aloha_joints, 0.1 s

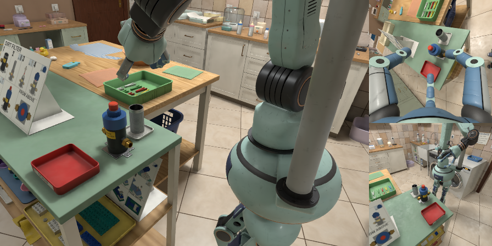R joints -57 2 118 -54 81 -69, 344 166 1214, 52 -58 -63, -60 28 -75, 75, tips 0 -52 146, 37 21 147, -37 21 147. Torso joints 312. Base. Camera 52 662 1391, 26 -81 -52, -94 -34 5
[-0.986, 0.043, 2.056, -0.935, 1.418, -1.209, 0.53, 0.000, -0.052, 0.146, 0.037, 0.021, 0.147, -0.037, 0.021, 0.147, 0.312, 0.000, 0.000, 0.000]

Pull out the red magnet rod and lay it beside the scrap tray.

[-0.864, 0.014, 2.033, -0.860, 1.290, -0.989, 0.39, 0.000, -0.041, 0.146, 0.027, 0.015, 0.147, -0.027, 0.015, 0.147, 0.312, 0.000, 0.000, 0.000]
